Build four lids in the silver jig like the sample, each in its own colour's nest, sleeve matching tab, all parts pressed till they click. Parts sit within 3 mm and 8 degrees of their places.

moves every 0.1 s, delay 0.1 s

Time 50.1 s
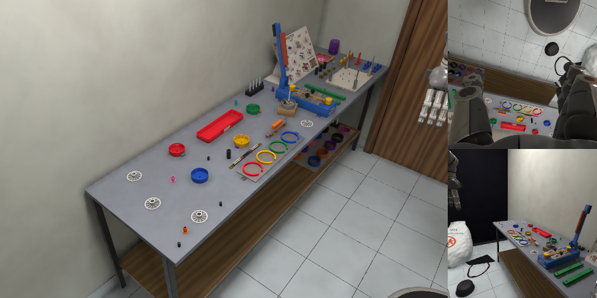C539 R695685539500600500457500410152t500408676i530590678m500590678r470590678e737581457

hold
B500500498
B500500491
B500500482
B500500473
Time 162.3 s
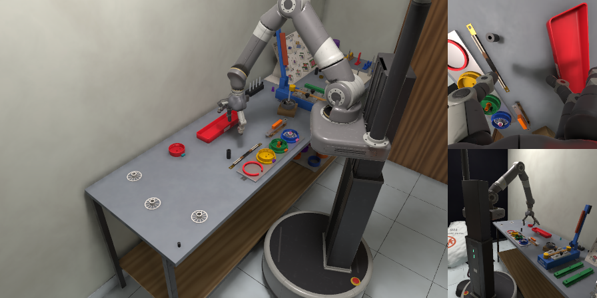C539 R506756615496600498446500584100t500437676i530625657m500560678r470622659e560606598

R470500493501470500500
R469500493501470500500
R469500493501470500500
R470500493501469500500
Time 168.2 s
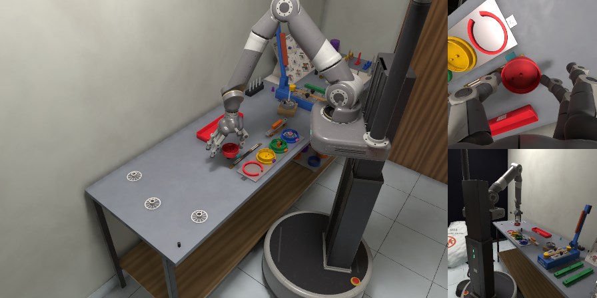C539 R509760572498600499406497467075t500447676i530595676m500546678r470595676e554603585

R551508480
R543516483
R532522488
R516523494500499499500
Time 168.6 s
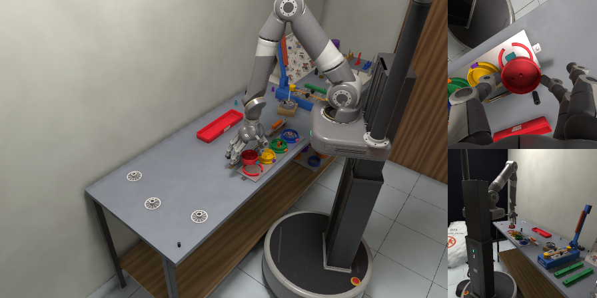C539 R528766564498600499406498467075t500447676i530595676m500546678r470594676e551601572

R505520498
R501511500
hold
hold
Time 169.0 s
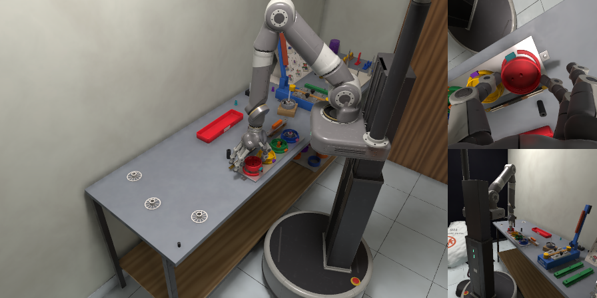C539 R529772564498600499406498466075t500447676i530595676m500546678r470594676e546605567

hold
hold
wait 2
R500503500
R501507500
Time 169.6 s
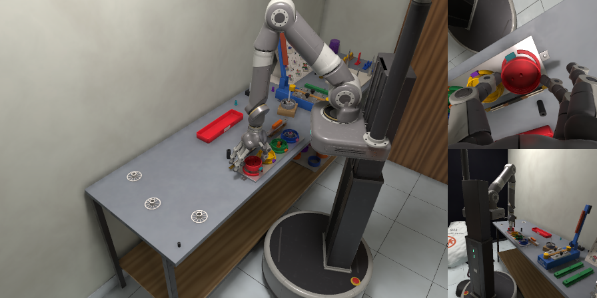C539 R529772564498600499406498466075t500447676i530595676m500546678r470594676e545605567

R500509499499500501500
R500509500
R500508500500500500500
R500506500
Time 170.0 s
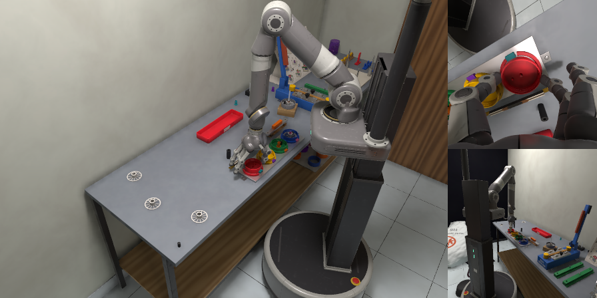C539 R529776564498600498406497466075t500447676i530595676m500546678r470594676e541609564

R500504500
hold
hold
Rt500507500m500489499
Rt500502500m500496500
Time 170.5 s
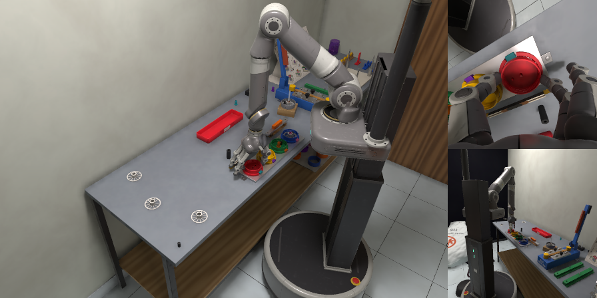C539 R529777564498600499406498466075t500447676i530595676m500546678r470594676e540610563

Rt500499500m500501500
Rt500498500m500502500
Rt500497501m500503500
Rt500496501m500504500
Rt500487501i500514492m500514500r500515492
Rt500487500i500517491m500514500r500517491
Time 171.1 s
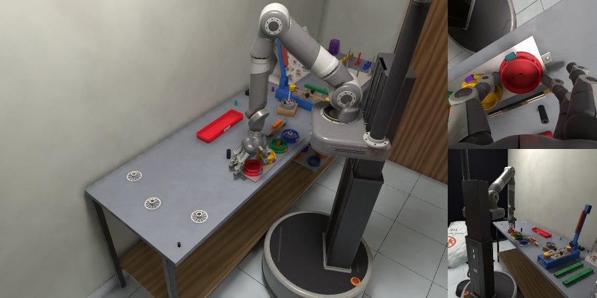C539 R529777564498600499406498466084t500442677i530595676m500550678r470595676e540610563

Ri500517490r500517490
Rt500496499i500515490r500516489
Rt500500499i500513490r500514489
Rt500503499i500511492
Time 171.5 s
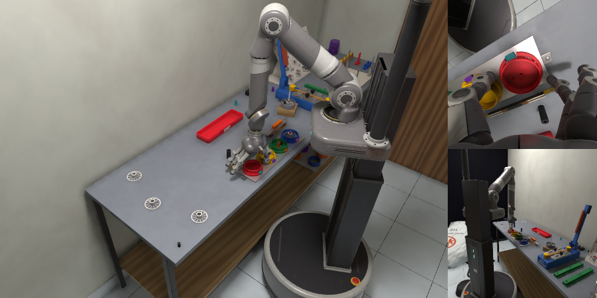C539 R529777564498600499406498466108t500431677i530616664m500562678r470616664e540610563

Rt500504499r500506495
Ri500503497
R501499500
R501494500
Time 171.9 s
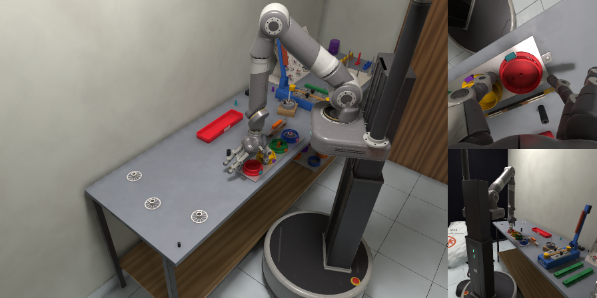C539 R529777564498600499406498466104t500435676i530624658m500563678r470624657e540609563

R500488500
R500484500
R500483500
R500484500e518487519
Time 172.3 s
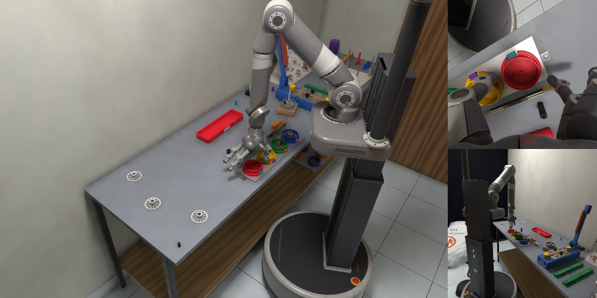C539 R530771564498600499406497466104t500435676i530624657m500563678r470624657e547604567

R500485500e517490519
R500491501e511494511
Re503499505
hold
